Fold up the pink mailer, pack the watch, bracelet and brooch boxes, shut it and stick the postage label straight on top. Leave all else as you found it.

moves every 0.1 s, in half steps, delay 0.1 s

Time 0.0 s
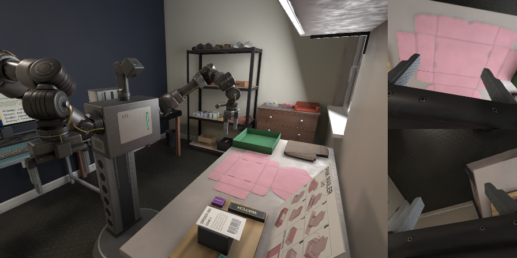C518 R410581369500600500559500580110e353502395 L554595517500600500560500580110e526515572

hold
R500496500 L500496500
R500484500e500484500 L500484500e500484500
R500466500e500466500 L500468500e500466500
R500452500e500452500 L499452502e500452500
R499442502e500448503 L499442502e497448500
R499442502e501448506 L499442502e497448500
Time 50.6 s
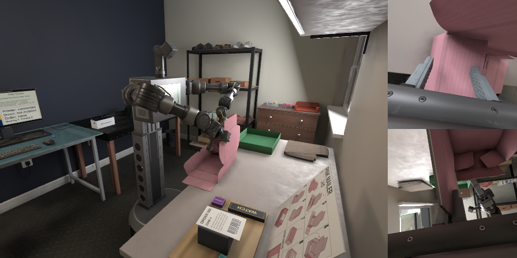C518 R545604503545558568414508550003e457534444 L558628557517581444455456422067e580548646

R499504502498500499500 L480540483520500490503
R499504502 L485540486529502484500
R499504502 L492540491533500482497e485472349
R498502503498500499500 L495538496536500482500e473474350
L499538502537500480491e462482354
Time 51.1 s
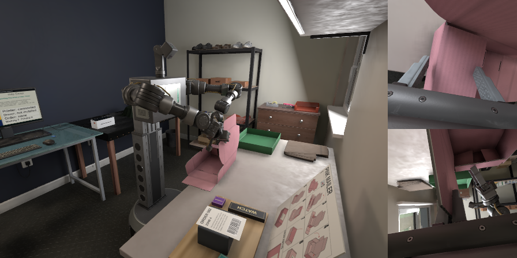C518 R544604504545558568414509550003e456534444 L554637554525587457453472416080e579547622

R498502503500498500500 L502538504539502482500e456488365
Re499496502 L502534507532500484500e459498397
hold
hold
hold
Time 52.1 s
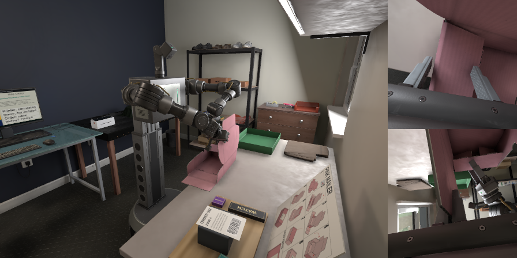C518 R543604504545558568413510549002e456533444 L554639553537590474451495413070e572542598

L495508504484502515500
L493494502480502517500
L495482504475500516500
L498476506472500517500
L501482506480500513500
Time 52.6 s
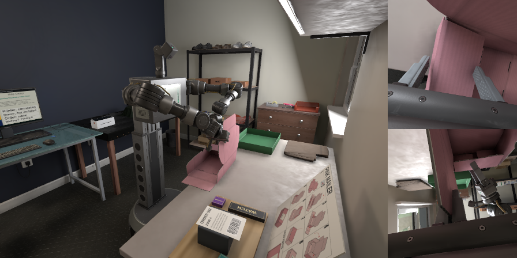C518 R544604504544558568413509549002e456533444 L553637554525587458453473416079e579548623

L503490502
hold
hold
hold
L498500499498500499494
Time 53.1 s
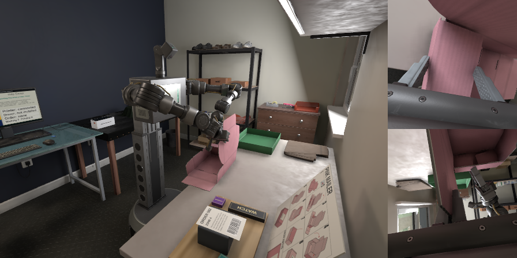C518 R544604504544558568413509549002e456533444 L553635555521585453454466418079e580549629

L497500498501500498500
L497504498504500498500
L497512498509500494500
L497522498517500490500
L498528499525500486497e480476390
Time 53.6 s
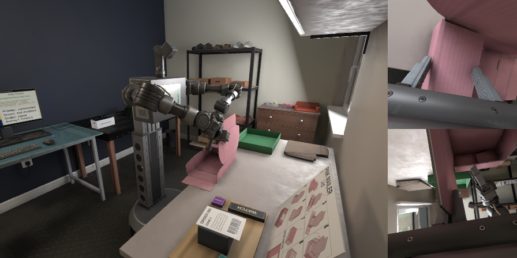C518 R544604504544558568413509549002e456533444 L553636554524586455453470417074e579548621

L500526500528500486500e471478388
L502520501525500486500e472484404
L502518501521500488500e473494422
L503518502518500489500
L502512501513500492500
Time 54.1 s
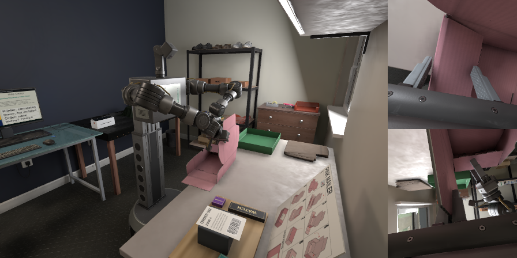C518 R544604504544558568413509549002e456533444 L553641554533590473451491413071e573544599

hold
hold
hold
L504516505508500496493
L507532510513500492480
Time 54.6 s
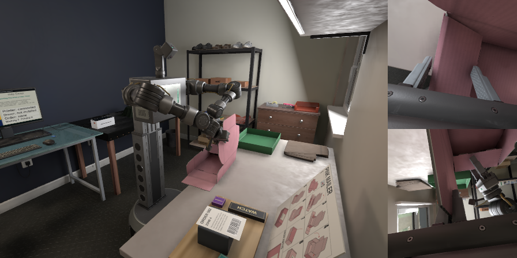C518 R544604504544558568413509549002e456533444 L553642555535591477451497413071e572545596

L508540513516500492500
L510538513516500492486
R502502497498502499500 L512530507
R505502496 L513520500504502498490
R508502493500504500500 L520510497498504499489
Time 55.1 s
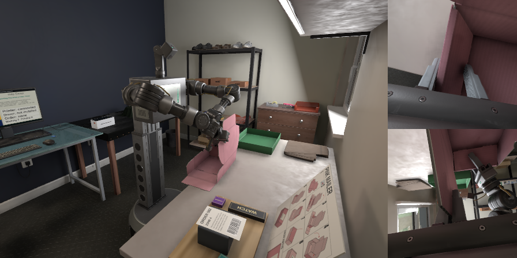C518 R543604504545558568413510549003e456533444 L555650557540590487451509413038e569550592

R509502494500506500500 L521504496496504502490
R510502493 L524502498495504504500
R510502493500504500500 L524500501495504504490
L520498503495502504500
R502502497498502499500 L514498505496500502500
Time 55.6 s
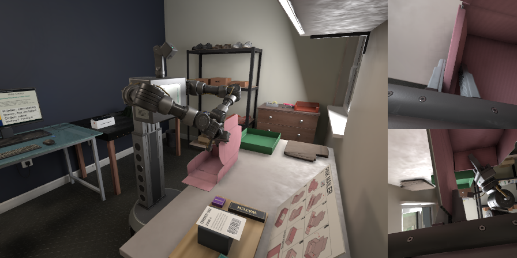C518 R545604502547558567415509552003e456534444 L559650557537591480448503415023e573550600

L506498505497500500497
R500502497
hold
L503502502501498498490
L503502502501498498490
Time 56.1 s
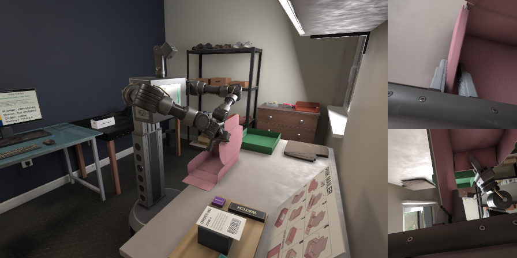C518 R545604502548558566415509553002e456534443 L561650557535591477447499415019e575549605

L502502501501500498491
L502500501504500498492
L500500500504500498494
L501500498501500498495
L500500500500500500495
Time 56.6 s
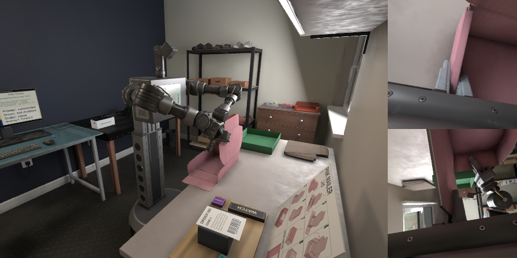C518 R545604502547558566415509553002e456534443 L561650557536591478447500415009e575550604

L500500500
L500504500500498500508
L500510500
L500518500
L500524500
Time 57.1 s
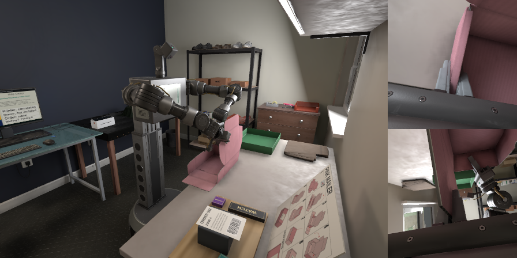C518 R545604502548558566415510553002e456534444 L561650557536591478447500415010e575550605

L500530500
L500532500e498520496
L502532501
L503534500
L503536500
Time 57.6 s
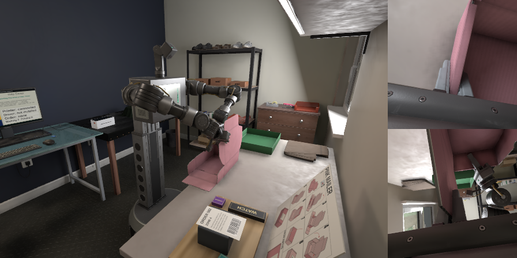C518 R545604502548558566415509553002e456534444 L560653558534592479448500415010e575552605

hold
hold
hold
L507522498494500491510
L507512498494500491516
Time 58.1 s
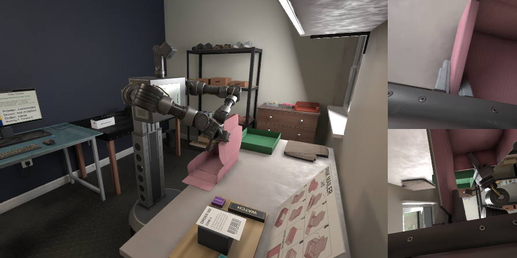C518 R545604502548558566415509553002e456534444 L560654558533592480448500415010e575552605

L507504498
L507496498
L505490496
L502482497496500495500
L497448500500500500500
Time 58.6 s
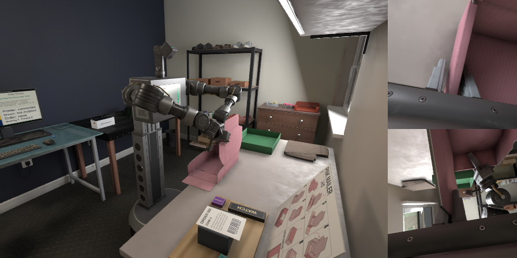C518 R545604502547558566415509553002e456534443 L561652558534592479448500415026e575551605

L491412506504502508500e506420505
R504502498500500503500 L488394509505506514500e508404526
R507502498504500508500 L488400513502514517500e510410550
R512502497506500509500 L490420520501522518500e518440583
R511500498506500509500 L493438522496530519503e519464604
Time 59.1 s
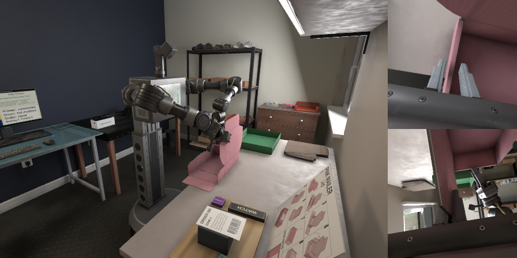C518 R546604501546558568415505553002e457534444 L558631559526594479442497418026e577532613

L500450523491534516500e517478615
L508452519488538513506
R500502503502500501500 L515454516484538508500
L524456515482538504503
L527460518482536501500
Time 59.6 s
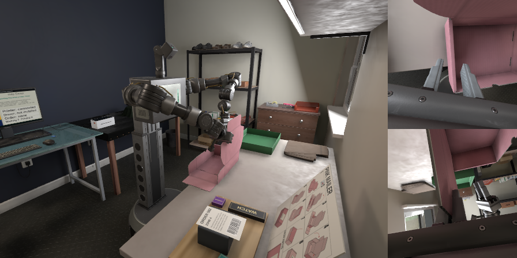C518 R548604501543558569415501553002e458534445 L560619564507594466422484440035e579529641

L530460517482536501504
L530458517480536503500
R500502500500500500500 L530458517479536502504
L528458519480536500500
L526458519480538500503
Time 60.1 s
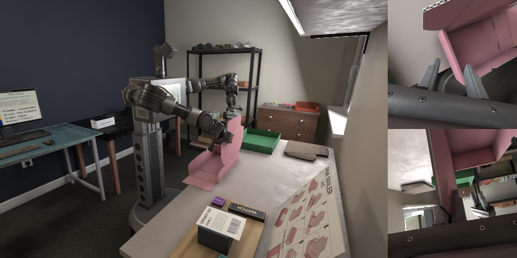C518 R548604501543558569415501553002e458534445 L566610568495588452409476466043e576531660

L525458516480538500500
L528460516480536500503e484496538
L527462510481534498500
L528464503480534497500
L526468492478534493500
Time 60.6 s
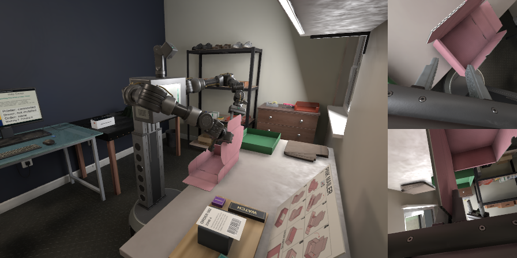C518 R548604501543558569415501553002e458534445 L573599572477578441404474503049e572531673

L526472485476532492500
L525474476474530491500
L525476474474530488500
L524478471474528488500
L523478470474528488500
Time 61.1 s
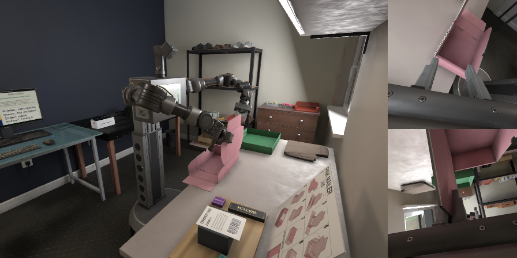C518 R548604501543558569415501553002e458534445 L580592568466567434407485533049e573532670

L523478470474528488500
L523478472474528488500
L516486482483518492500
hold
hold
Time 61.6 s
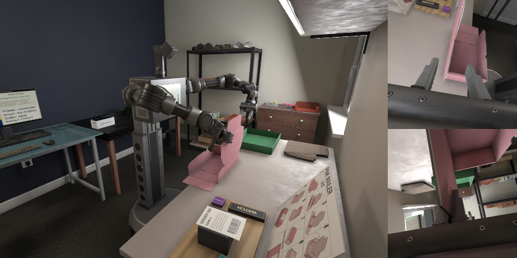C518 R548604501543558569415501553002e458534445 L584587562458558430415500552049e575532665

hold
L484524471502500501497
L469546444502500501488
L458560429
L459556432499498502491
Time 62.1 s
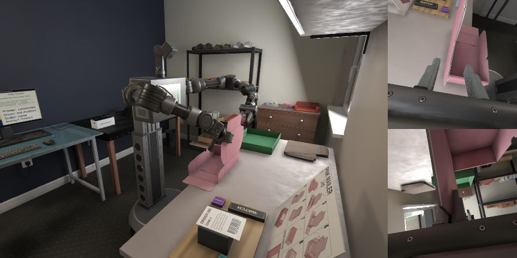C518 R548604501543558569415501553002e458534445 L581593555457558431415500553037e578536658

L461554436
L464548441
L477530460
L489514484
hold
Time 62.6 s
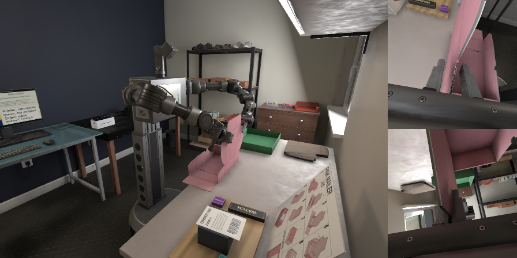C518 R548604501543558569415501553002e458534445 L573604542457557430415500552028e580543649

L500500503500500500486
hold
hold
hold
L500500500500500500486
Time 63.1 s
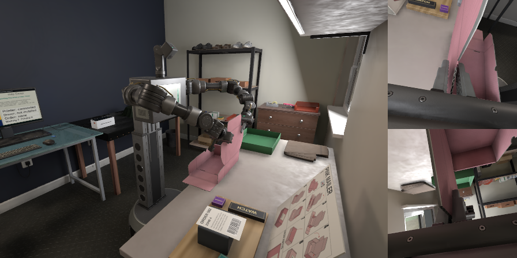C518 R548604501543558569415501553002e458534445 L573604542457557430415500552014e580543649

L500500500
hold
hold
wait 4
R500498500500500500521
R500496500500500500537
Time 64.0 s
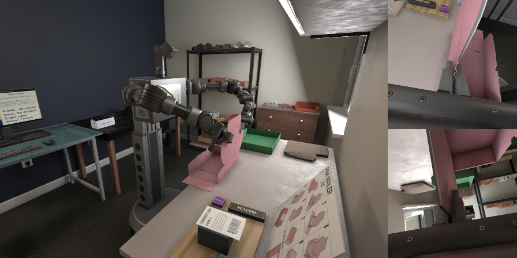C518 R548604501543558569415501553002e458534445 L573604542457557430415500552003e580543649

hold
hold
hold
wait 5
L500502500503500500500
R496500492
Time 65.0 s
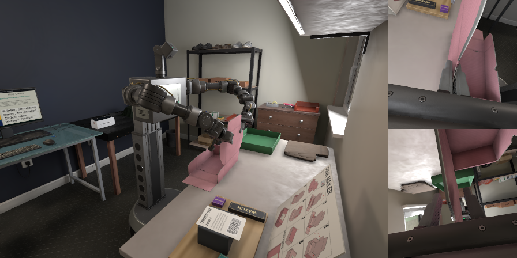C518 R548604501543558569415501553039e458534445 L573604542457557430415500552003e580543649

R485498456
R475498416502500501500
R483498390e471500486
R492502384e483504492
R487510388e485508494 Le502488494
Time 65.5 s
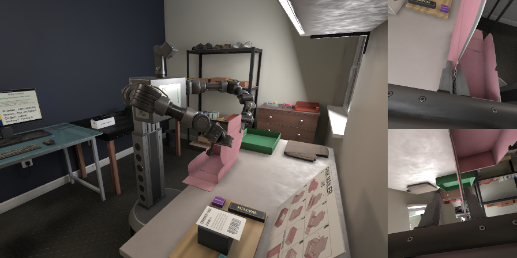C518 R544603485543558570415500552040e453534442 L573604542457557430414499552003e580543649

R472526397497500500495
R463556422492500504500 L499502502
R464592451486500509487e501538498
R474612478482500511500e515544504
R487618498480500513486e526550512
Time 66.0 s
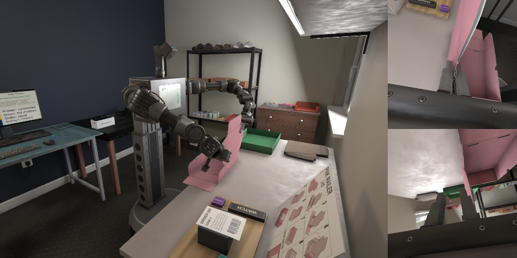C518 R538616465541563566415500552026e451539441 L573604542457557430414499552003e580542649

R501616516479500512500
R513614532479500512487
R525604546479500512500
R525592556480500513500
R509562562484502508500
